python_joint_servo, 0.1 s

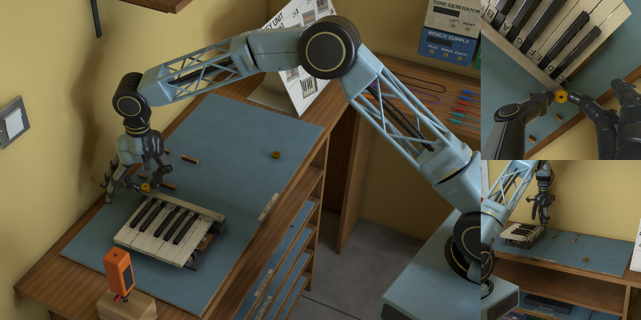R joints -5 50 27 71 -22 63 -22, 833 284 86, 0 1 -100, 57 82 1, 20, tips 0 -22 175, 30 94 176, 0 21 178, -30 102 174. Torso joints 445. Camera -124 1021 1223, 49 -57 -67, -76 -65 0
arm.servo_j([-0.093, 0.878, 0.465, 1.245, -0.391, 1.102, -0.382])
arm.gripper.move(0.020)
arm.move_thumb(0.000, -0.022, 0.175)
arm.move_index(0.030, 0.094, 0.176)
arm.move_middle(0.000, 0.021, 0.178)
arm.move_ring(-0.030, 0.102, 0.174)
torso.move(0.445)

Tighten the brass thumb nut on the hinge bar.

arm.servo_j([-0.051, 0.892, 0.545, 1.239, -0.457, 1.129, -0.670])
arm.gripper.move(0.021)
arm.move_thumb(0.000, -0.023, 0.175)
arm.move_index(0.030, 0.095, 0.177)
arm.move_middle(0.000, 0.022, 0.178)
arm.move_ring(-0.030, 0.103, 0.174)
